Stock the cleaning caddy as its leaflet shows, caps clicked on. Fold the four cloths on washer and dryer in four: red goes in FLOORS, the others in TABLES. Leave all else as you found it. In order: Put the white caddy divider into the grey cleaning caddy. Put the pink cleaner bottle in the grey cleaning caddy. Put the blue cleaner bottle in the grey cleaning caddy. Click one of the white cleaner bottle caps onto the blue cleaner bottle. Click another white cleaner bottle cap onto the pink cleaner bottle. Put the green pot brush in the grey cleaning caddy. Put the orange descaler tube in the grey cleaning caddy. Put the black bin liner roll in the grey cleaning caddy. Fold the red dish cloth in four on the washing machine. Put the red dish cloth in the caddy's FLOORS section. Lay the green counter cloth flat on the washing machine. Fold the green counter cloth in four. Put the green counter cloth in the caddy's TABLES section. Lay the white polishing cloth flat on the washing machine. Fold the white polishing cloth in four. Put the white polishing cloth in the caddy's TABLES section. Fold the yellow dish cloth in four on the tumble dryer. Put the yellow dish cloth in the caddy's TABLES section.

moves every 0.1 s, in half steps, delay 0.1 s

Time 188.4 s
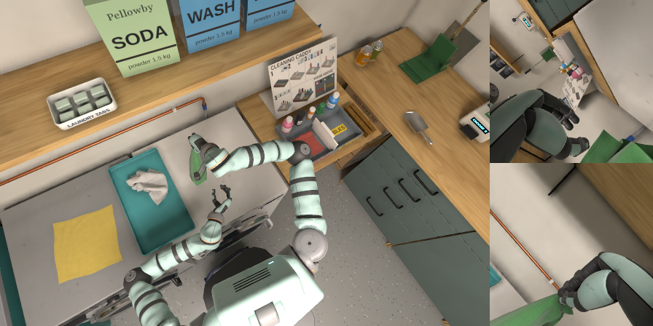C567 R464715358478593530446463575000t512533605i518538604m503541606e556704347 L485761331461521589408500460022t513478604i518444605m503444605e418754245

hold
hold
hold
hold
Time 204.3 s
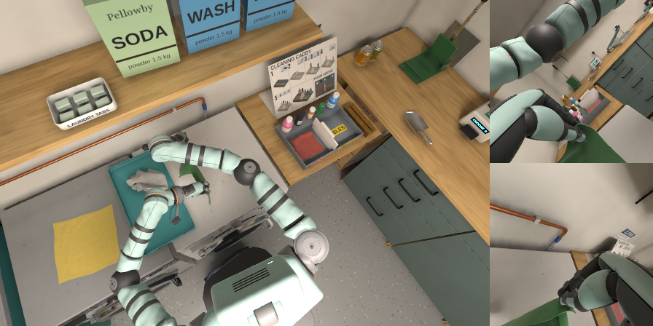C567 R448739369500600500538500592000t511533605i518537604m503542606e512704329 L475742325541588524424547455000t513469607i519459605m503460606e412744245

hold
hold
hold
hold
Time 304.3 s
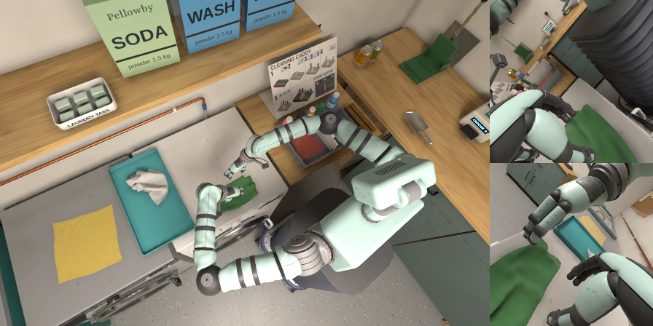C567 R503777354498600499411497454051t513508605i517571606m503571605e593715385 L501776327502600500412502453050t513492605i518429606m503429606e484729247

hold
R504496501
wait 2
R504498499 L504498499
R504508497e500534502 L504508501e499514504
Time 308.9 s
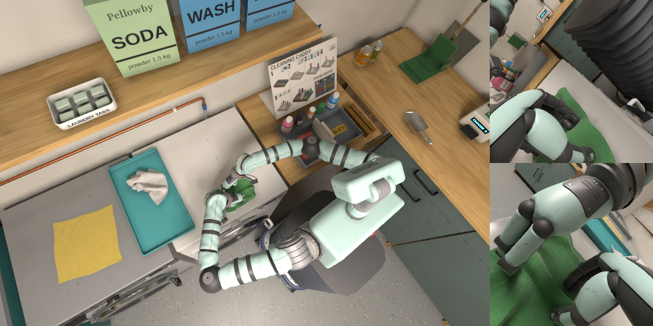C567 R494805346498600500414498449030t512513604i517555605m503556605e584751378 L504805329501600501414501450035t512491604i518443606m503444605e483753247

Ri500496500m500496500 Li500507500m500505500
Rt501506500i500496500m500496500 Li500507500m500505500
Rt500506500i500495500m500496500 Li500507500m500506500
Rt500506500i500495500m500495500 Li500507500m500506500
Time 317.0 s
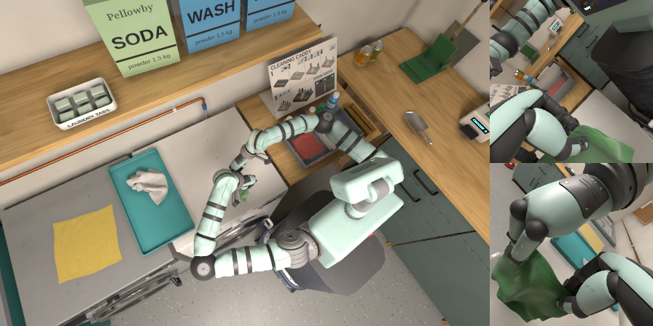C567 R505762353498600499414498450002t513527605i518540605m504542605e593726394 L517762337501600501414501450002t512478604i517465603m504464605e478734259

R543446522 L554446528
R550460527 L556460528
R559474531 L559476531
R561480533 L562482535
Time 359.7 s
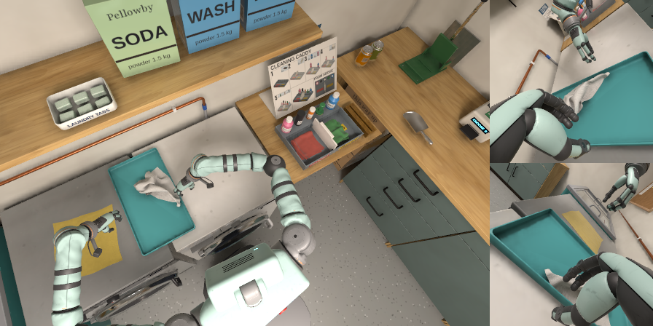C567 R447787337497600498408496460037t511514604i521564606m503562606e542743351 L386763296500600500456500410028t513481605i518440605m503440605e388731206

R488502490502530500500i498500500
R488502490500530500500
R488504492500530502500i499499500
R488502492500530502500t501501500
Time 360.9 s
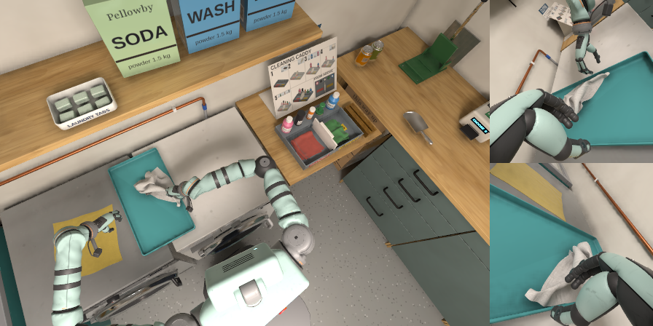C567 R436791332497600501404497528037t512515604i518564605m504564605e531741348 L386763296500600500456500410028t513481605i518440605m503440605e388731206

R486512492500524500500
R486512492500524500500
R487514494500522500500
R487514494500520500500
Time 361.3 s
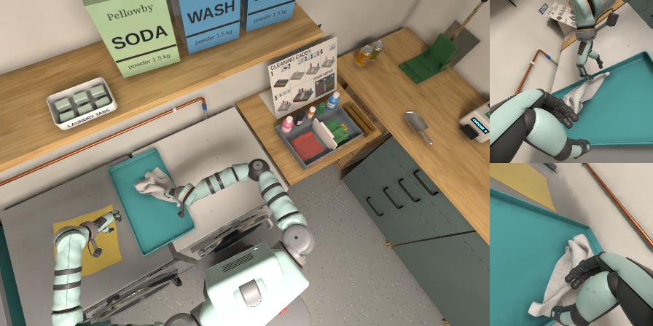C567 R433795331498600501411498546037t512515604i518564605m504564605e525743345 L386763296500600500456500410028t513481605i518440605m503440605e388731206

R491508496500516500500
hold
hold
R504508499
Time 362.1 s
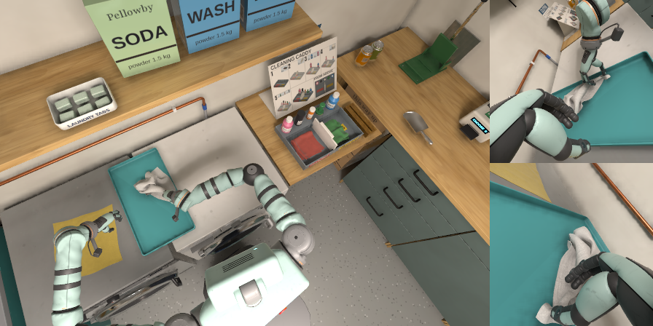C567 R430801330498600502417497556037t512515604i518564605m504564605e520747342 L386763296500600500456500410028t513481605i518440605m503440605e388731206

R502510502
R504506499
R504506499
hold
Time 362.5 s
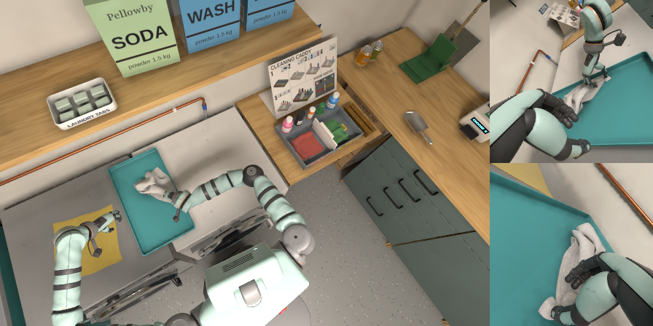C567 R430804330498600502417497556037t512515604i518564605m504564605e520749342 L386763296500600500456500410028t513481605i518440605m503440605e388731206

hold
R502504500
Rt501499501
Rt501502501i500497500m500498501
Rt501504501i500494500m500496501
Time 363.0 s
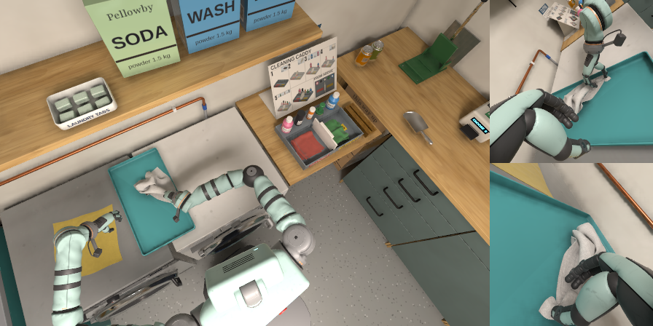C567 R430804331498600502417497556036t512515604i518564605m504564605e520749342 L386763296500600500456500410028t513481605i518440605m503440605e387731206

Rt500505500m500495500
Rt500506500i500494500m500494500
Rt500506500i500494500m500494500
Rt501506500i500494500m500495500
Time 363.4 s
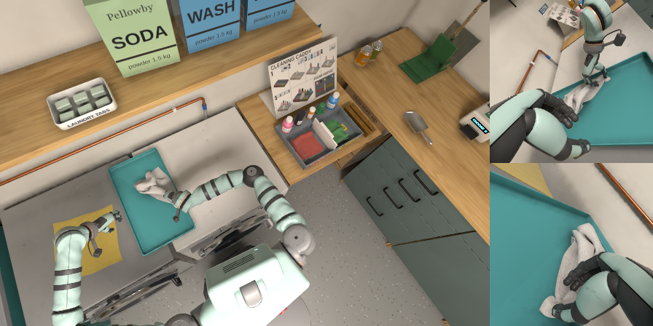C567 R430804330498600502417497556027t512518605i518557606m504559605e520749342 L386763296500600500456500410028t513481605i518440605m503440605e388731206

Rt501506500i500494500m500495500
Rt501506500i500494500m500495500
Rt501506500i500494500m500495500
Rt500507500i500494500m500495500
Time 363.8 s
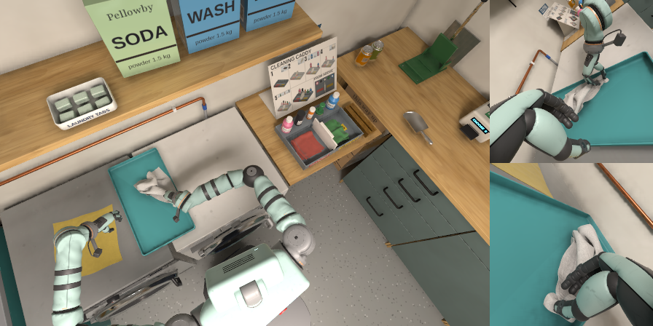C567 R430804330498600502417497556016t512523605i518550606m504553605e520749342 L386763296500600500456500410028t513481605i518440605m503440605e387731206

Rt500507500i500493500m500495500
Rt500507499i500493499m500495500
Rt501508499i500493498m500494500
Rt501507499i500494498m500495500
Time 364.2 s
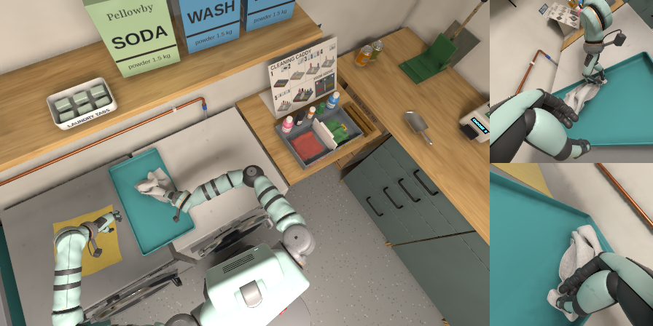C567 R430804330498600502417497556004t512529605i518542606m504548605e520749342 L386763296500600500456500410028t513481605i518440605m503440605e387731206

Rt501505500m500495500
Rt501501499i499497499m500495500
Rm500494500
Rt501507498i499498499m500499499
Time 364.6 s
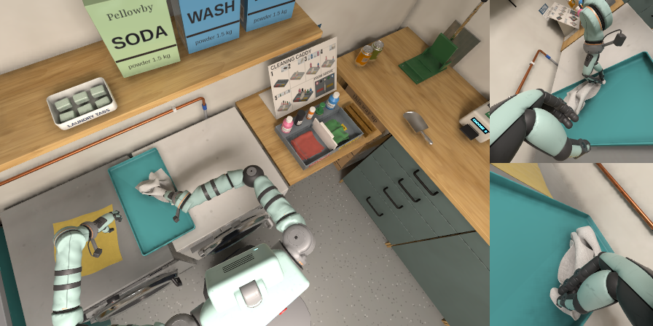C567 R430804331498600503417496556000t512529605i518540605m503543606e520749342 L386763296500600500456500410028t513481605i518440605m503440605e388731206

Rt501512497i499496498m500499498
Rt502515496i499495498m500499498
hold
hold
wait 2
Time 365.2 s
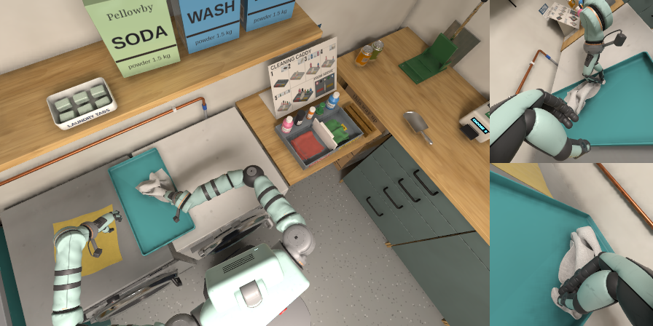C567 R430804330498600502417497556000t512532605i518541605m503543605e520749342 L386763296500600500456500410028t513481605i518440605m503440605e388731206

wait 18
R504498497
R504492497
R504486497
R504482497
R506482497
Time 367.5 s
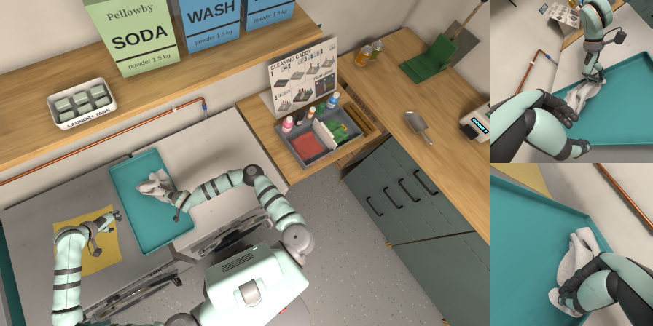C567 R430803330498600502417497556000t512532605i518541605m503543605e520748342 L386763296500600500456500410028t513481605i518440605m503440605e387731206

R505482495
R505482493500496500500
R506484491500494500500
R508484486498494500500
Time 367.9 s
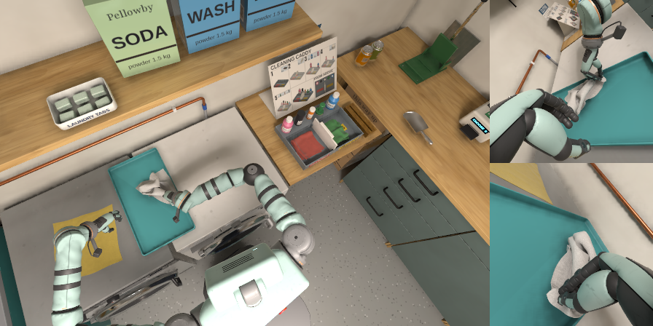C567 R430799329498600502416497554000t512532605i518541605m503543605e521746342 L386763296500600500456500410028t513481605i518440605m503440605e388731206

R509482484498494500500e500486502
R508482486500492500500
R508484486500492500500
R508484486500494500500
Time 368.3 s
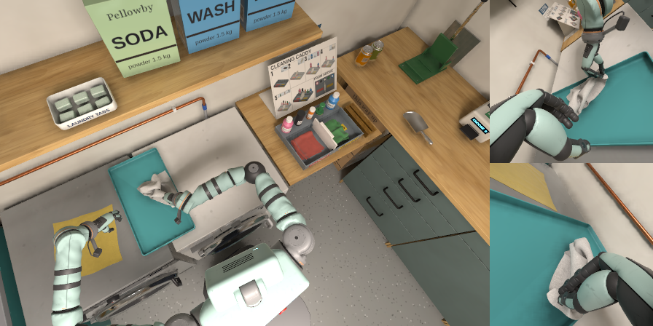C567 R432796326497600502413497549000t512532605i518541605m503543605e522744343 L386763296500600500456500410028t513481605i518440605m503440605e388731206

R508484486500494500500
R509488482500492500500
R512490477500490500500
R513492475500490500500
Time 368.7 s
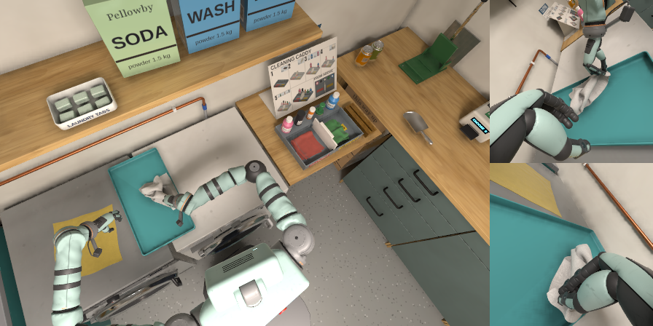C567 R433794322497600502411497545000t512533605i518541605m503543605e522742344 L386763296500600500456500410028t513481605i518440605m503440605e388731206

R511492475500492500500
R511494475500492500500
R511494475498492500500
R511492475498490500500
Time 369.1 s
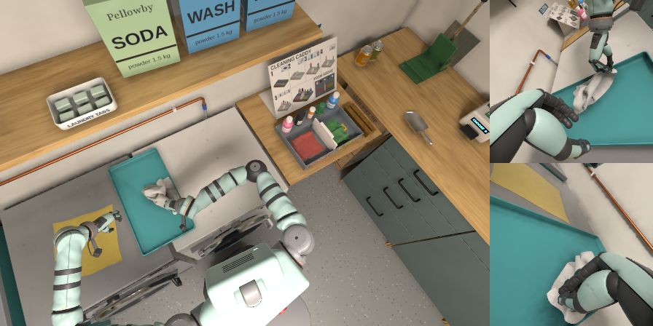C567 R435793317497600502408497538000t512533605i518541605m503543605e523742344 L386763296500600500456500410028t513481605i518440605m503440605e388731206

R511492475500490500500
R511492475500492500500
R511492475500492500500
R508494486
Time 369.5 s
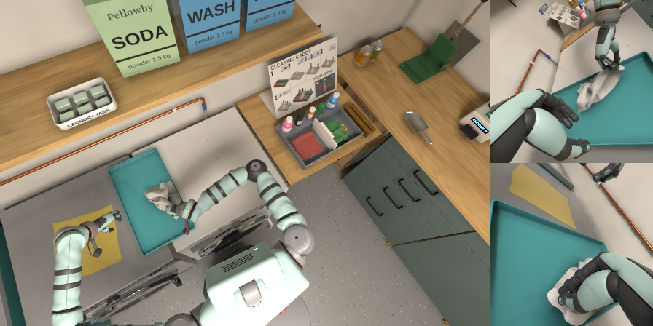C567 R437792311497600501405497532000t512533605i518541605m503543605e523742344 L386763296500600500456500410028t513481605i518440605m503440605e388731206

R503496495500498500500
hold
hold
R511488504500492500500
R518480509500484500500
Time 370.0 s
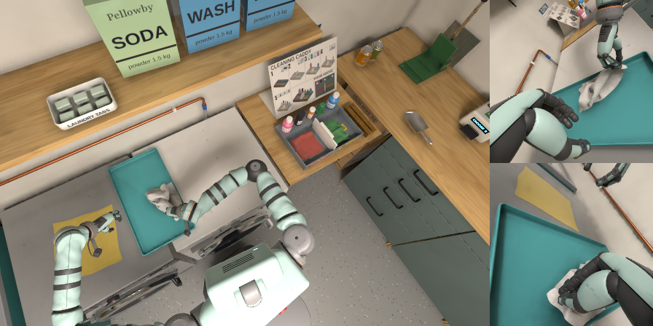C567 R437792310497600501405497530000t512533605i518541605m503543605e523741344 L386763296500600500456500410028t513481605i518440605m503440605e388731206

R520476510500482500500
R520476510500482500500
R518476511500482500500
R518476511500482500500
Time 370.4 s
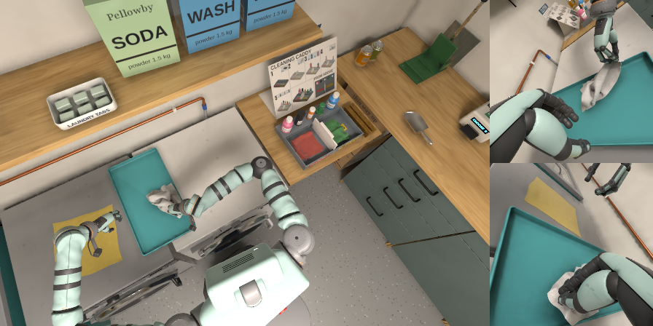C567 R441787312497600501402497518000t512533605i518541605m503543605e529739347 L386763296500600500456500410028t513481605i518440605m503440605e388731206

R520478510500482500500
R520478510500482500500
R518476511498482500500
R518476511498482500500
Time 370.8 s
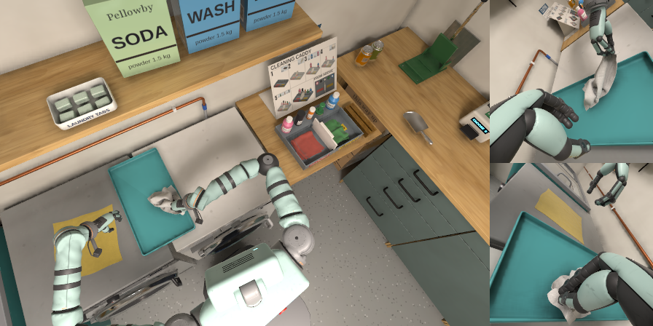C567 R444783315497600501400497504000t512533605i518541605m503543605e534736350 L386763296500600500456500410028t513481605i518440605m503440605e388731206

R520476510500482500500
R520478510500482500500
R522484510500484500500
R527490513500486500500
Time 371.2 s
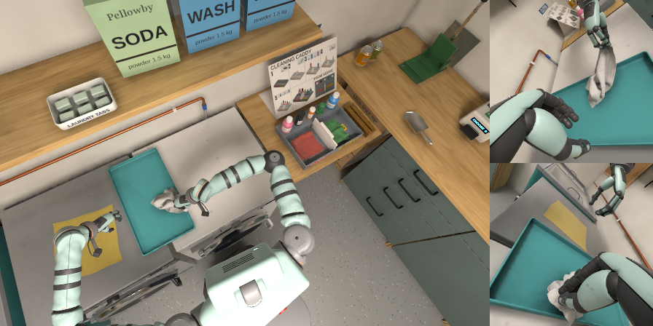C567 R448778317497600500401497490000t512533604i518541605m503543605e540734351 L386763296500600500456500410028t513481605i518440605m503440605e388731206

R527494515500486500500
R527494515500486500500
R527494515500486500500
R527494513500486500500
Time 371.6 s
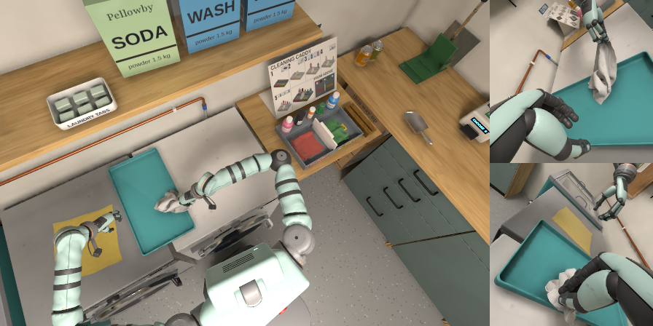C567 R453777321497600500402497479000t512533604i518541605m503543605e546734353 L386763296500600500456500410028t513481605i518440605m503440605e388731206

R527494513500486498500
R527494515500486498500
R527494513500486500500
R527492513500486500500
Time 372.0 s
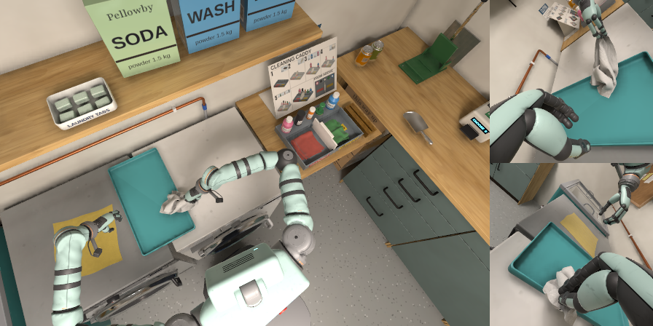C567 R459776324497600499405497468000t512533604i518541605m503543605e552734353 L386763296500600500456500410028t513481605i518440605m503440605e388731206

R527492513500486500500
R527494515500486500500
R527494513500486500500
R527494513500486500500
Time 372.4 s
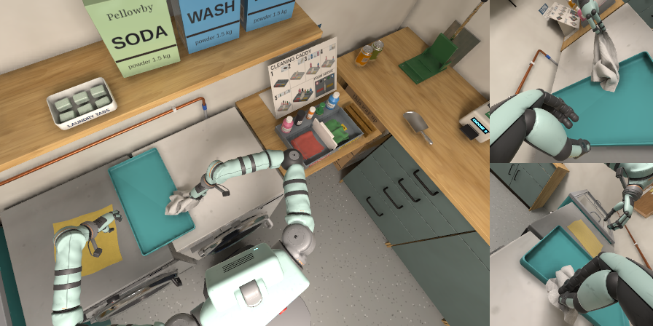C567 R465775327497600499409497458000t512533604i518541605m503543605e558734353 L386763296500600500456500410028t513481605i518440605m503440605e388731206

R527494513500486500500
R527494515500486500500
R527494513500486500500
R525494513500488500500
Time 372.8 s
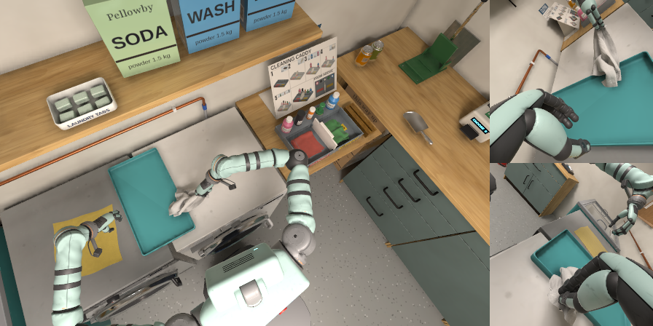C567 R470775330497600498414496449000t512533604i518541605m503543605e563735353 L386763296500600500456500410028t513481605i518440605m503440605e388731206

R516494507
R506496501500498498500
hold
R502498498
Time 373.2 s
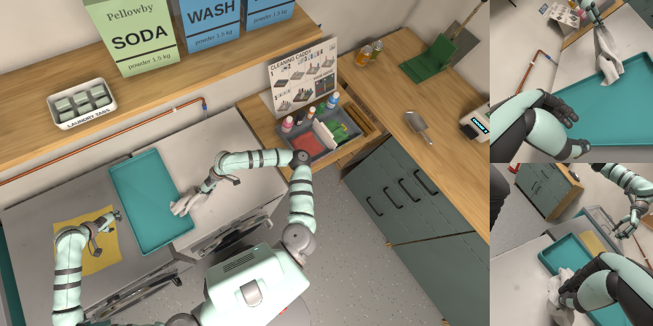C567 R473774332497600498417497444000t512534604i518541605m503543605e565735353 L386763296500600500456500410028t513481605i518440605m503440605e388731206

hold
hold
R511504502500496500500 L522500518500498500500t500503500i500497500m500497500
R519508504500492500500 L540502537
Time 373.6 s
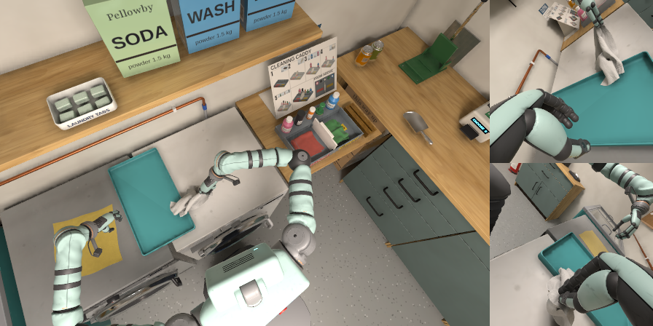C567 R474774332498600498418497443000t512534604i518541605m503543605e565735353 L387763297500600500457500410029t513481605i518440605m503440605e388731206

R524510508500490500500 L546504546500496502500
R524510508500490500500 L546506546
R522510506500492500500 L545504544502498500500
R521510504500492500500 L545504542502496500500
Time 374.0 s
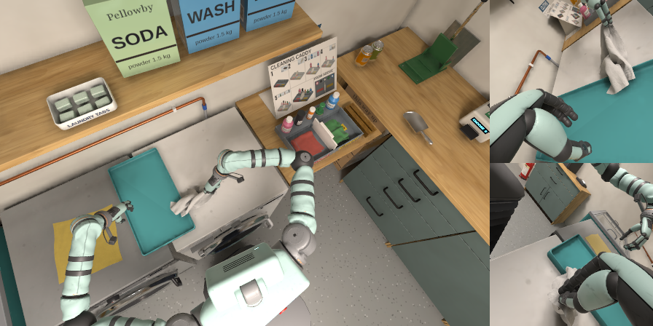C567 R478777334498600498422497438000t512534604i518541605m503543605e568736353 L396765307500600499459499409034t512484605i518437605m503437605e388732214

R521510504502490500500 L545502544
R522510506502490500500 L545504542500498500500
R524512506500492500500 L545504542500496500500
R524510506500492500500 L545504544
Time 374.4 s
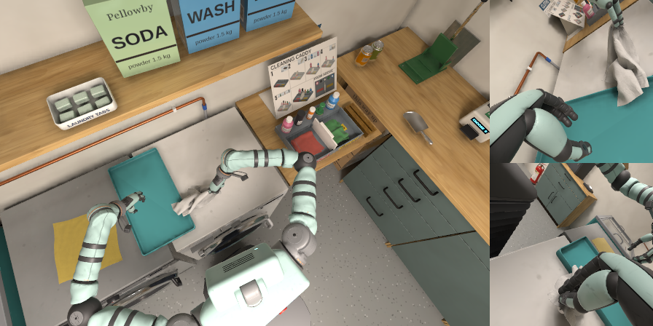C567 R483780336498600498426497432000t512534604i518541605m503543605e571738352 L406766317500600499461499408034t512484605i518437605m503437605e389734223

R522508506500490500500 L545504544502498500500
R519510504500490500500 L543506543502496500500
R519514502500492500500 L542508537
R519516502500494500500 L542510528502498500500
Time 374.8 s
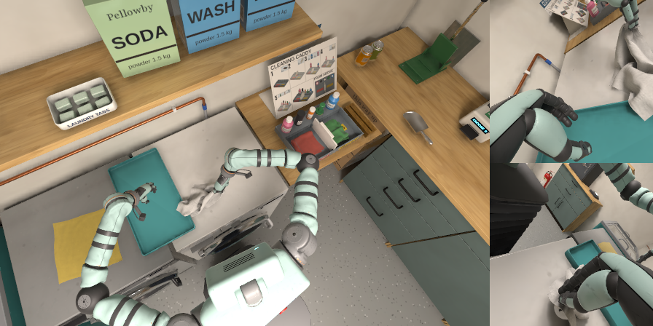C567 R487783337498600498431497427000t512534604i518541605m503543605e574739351 L416768327500600500463500407034t512484605i518437605m503437605e392735234

R518516500500494500500 L542512526502498500500
R518518500500492500500 L542512526502498500500
R518518500500492500500 L540512527502496500500
R518518500500494500500 L540512525502496500500
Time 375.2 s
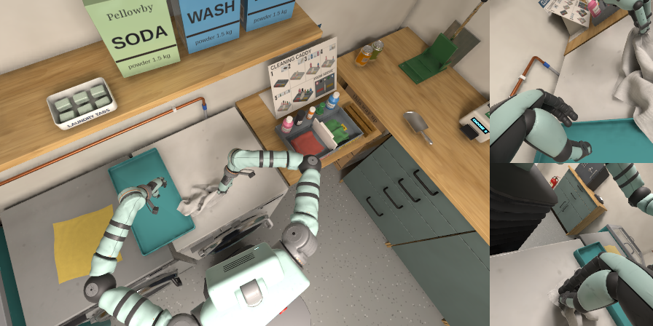C567 R491787338498600497435496424000t512534604i518541605m503543605e577742350 L425771334500600501465501406034t512484605i518437605m503437605e395736241

R518516500502494500500e506502499 L540514525
R518516500502492500500e504502499 L540512527502498500500
R516518501500492500500 L540512527504496499500
R516516501500494500500 L537512523
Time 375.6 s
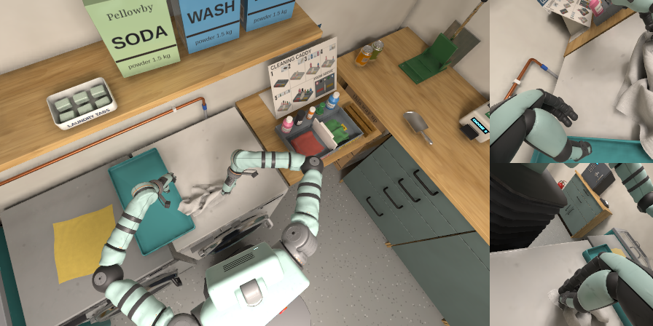C567 R495792338498600498440497420000t512534604i518541605m503543605e579742350 L433775340501600502467502406034t512484605i518437605m503437605e399738248

R510508500500496498500 L523506514
hold
R499496496
hold
